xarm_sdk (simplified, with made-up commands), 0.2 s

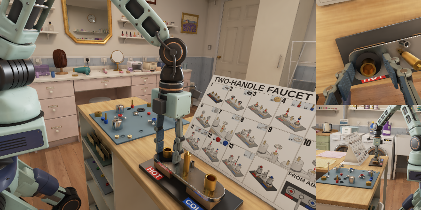R 387 -327 70, 0 -1 -100, 11 -99 1, 59. Base. Camera 90 -685 362, 55 77 -31, 82 -57 3
arm.set_servo_cartesian([386.5, -326.9, 70.0, 179.6, -0.2, 6.3])
arm.set_gripper_position(363)
base.move(0.0, 0.0, 0.0)

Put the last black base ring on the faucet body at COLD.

arm.set_servo_cartesian([386.5, -326.9, 77.0, 179.6, -0.2, 6.3])
base.move(0.0, -0.1, 0.0)
